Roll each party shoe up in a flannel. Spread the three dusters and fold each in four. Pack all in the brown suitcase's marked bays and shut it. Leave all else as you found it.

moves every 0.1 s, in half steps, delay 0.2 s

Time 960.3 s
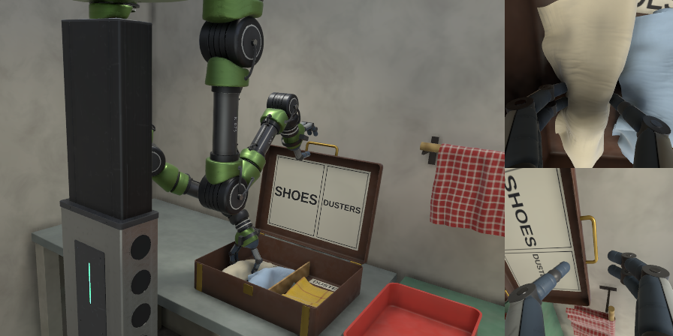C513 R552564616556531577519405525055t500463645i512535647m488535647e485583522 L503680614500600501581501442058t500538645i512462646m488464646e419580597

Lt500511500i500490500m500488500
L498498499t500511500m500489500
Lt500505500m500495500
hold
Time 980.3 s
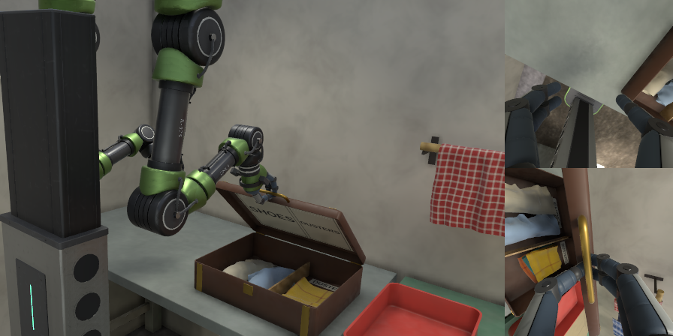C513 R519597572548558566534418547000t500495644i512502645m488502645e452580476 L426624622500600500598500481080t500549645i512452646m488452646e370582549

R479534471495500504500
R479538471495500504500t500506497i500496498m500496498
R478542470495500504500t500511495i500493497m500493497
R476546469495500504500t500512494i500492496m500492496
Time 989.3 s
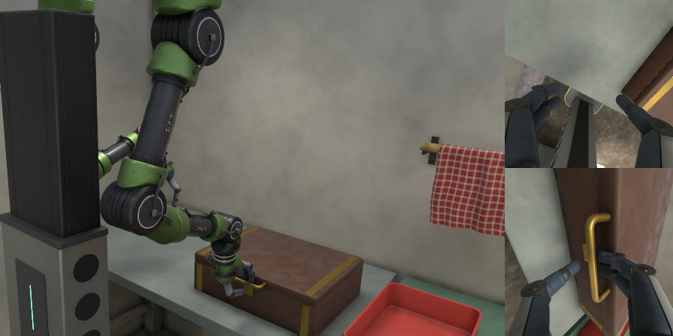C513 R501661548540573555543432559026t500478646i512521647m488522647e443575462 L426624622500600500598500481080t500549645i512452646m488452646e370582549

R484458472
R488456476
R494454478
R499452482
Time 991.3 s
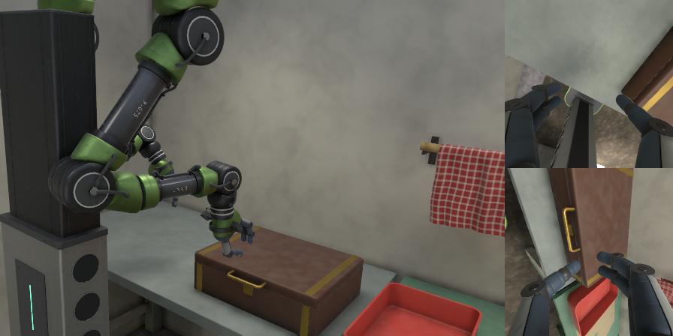C513 R499622532540573555543432559025t500478646i512520647m488520646e420562455 L425624621500600500598500481080t500549645i512452646m488452646e370582549

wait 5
R500502500
hold
hold
hold
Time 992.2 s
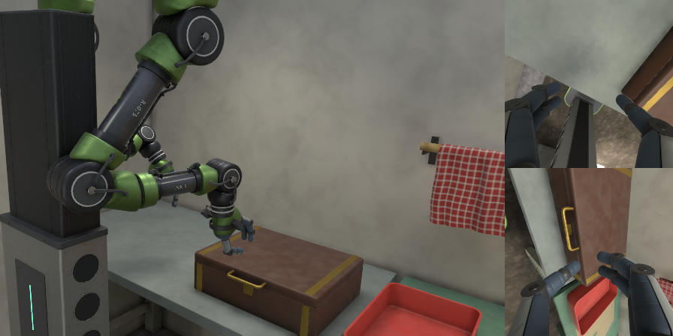C513 R499621532540573555543432559025t500478646i512520647m488520646e419562456 L425624621500600500598500481080t500549645i512452646m488452646e370582549

hold
hold
hold
hold
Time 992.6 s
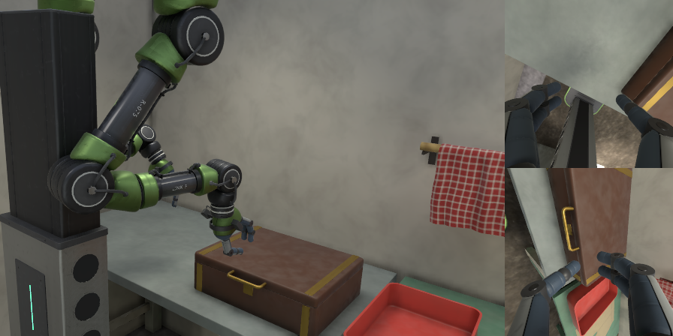C513 R499622532540573555543432559025t500478646i512520647m488520646e419562456 L425624621500600500598500481080t500549645i512452646m488452646e370582549

hold
hold
hold
hold
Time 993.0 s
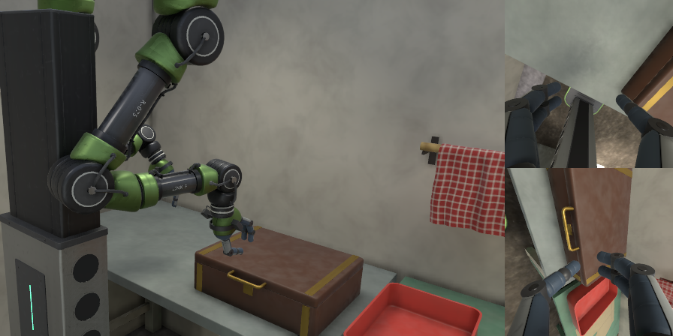C513 R499622532540573555543432559025t500478646i512520647m488520646e419562456 L425624621500600500598500481080t500549645i512452646m488452646e370582549

done
